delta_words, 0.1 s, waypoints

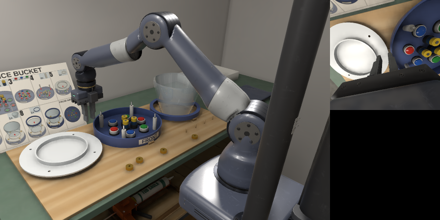R -278 464 901, 0 100 0, 64 0 77, 20. Base. Camera 583, 2 42 91, 100 -4 0

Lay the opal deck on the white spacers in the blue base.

R left 11 down 23 near 51 cw 5 B501499500
